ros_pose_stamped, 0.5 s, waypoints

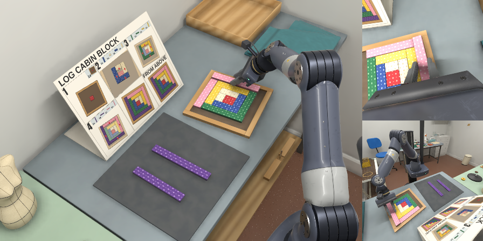R 588 -378 36, 61 7 -79, 24 -97 9, 26. Base. Camera 9 586 1083, 43 -49 -75, -76 -64 -2
pose: {position: {x: 0.5882, y: -0.3779, z: 0.0359}, orientation: {x: 0.937, y: 0.129, z: 0.323, w: 0.006}}
gripper: {position: 0.0260}
base: {forward: 0.0000, left: 0.0000, turn_left: 0.000}

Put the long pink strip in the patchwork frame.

pose: {position: {x: 0.5890, y: -0.3793, z: 0.0325}, orientation: {x: 0.939, y: 0.113, z: 0.321, w: -0.039}}
gripper: {position: 0.0000}
